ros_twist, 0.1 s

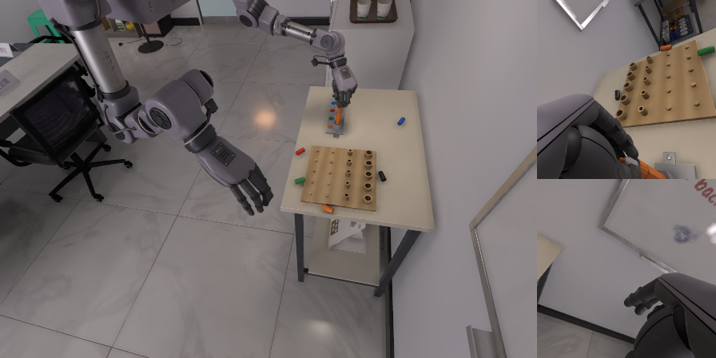R 380 -280 357, 0 0 -100, 100 0 0, 96, tips 15 -12 123, 26 105 124, 5 106 125, -16 106 122, -40 102 103. L 374 369 135, 0 1 -100, -76 65 1, 5, tips 15 -37 124, 21 -57 125, 5 -57 125, -12 -42 56, -28 -40 51. Base. Camera 658 -564 849, -38 51 -77, 87 49 -10

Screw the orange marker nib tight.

right_twist: {linear: {x: 0.000, y: 0.000, z: 0.000}, angular: {x: 0.00, y: 0.00, z: 0.00}}
right_gripper: {position: 0.096}
right_thumb: {thumb_x: 0.000, thumb_y: 0.000, thumb_z: 0.000}
right_index: {index_x: 0.000, index_y: 0.000, index_z: 0.000}
right_middle: {middle_x: 0.000, middle_y: 0.000, middle_z: 0.000}
right_ring: {ring_x: 0.000, ring_y: 0.000, ring_z: 0.000}
right_little: {little_x: 0.000, little_y: 0.000, little_z: 0.000}
left_twist: {linear: {x: 0.000, y: 0.005, z: 0.009}, angular: {x: -0.02, y: -0.01, z: -2.16}}
left_gripper: {position: 0.000}
left_thumb: {thumb_x: 0.000, thumb_y: 0.000, thumb_z: 0.000}
left_index: {index_x: 0.000, index_y: 0.000, index_z: 0.000}
left_middle: {middle_x: 0.000, middle_y: 0.000, middle_z: 0.000}
left_ring: {ring_x: 0.000, ring_y: 0.000, ring_z: 0.000}
left_little: {little_x: 0.000, little_y: 0.000, little_z: 0.000}
cmd_vel: {linear: {x: 0.000, y: 0.000}, angular: {z: 0.00}}
